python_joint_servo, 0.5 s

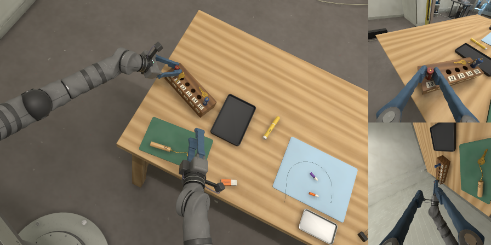R joints 69 53 -79 107 -143 27 131, 675 -121 231, 72 60 -35, -41 -5 -91, 36. L joints 57 10 -29 38 -138 42 -39, 879 167 77, 76 -35 -55, -42 -91 0, 16. Camera 270 -279 1286, 36 19 -91, 72 -68 14
right.servo_j([1.213, 0.928, -1.375, 1.866, -2.490, 0.465, 2.288])
right.gripper.move(0.036)
left.servo_j([0.994, 0.180, -0.511, 0.665, -2.417, 0.739, -0.675])
left.gripper.move(0.016)

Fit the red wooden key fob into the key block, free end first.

left.servo_j([0.983, 0.189, -0.513, 0.691, -2.426, 0.746, -0.662])
left.gripper.move(0.037)
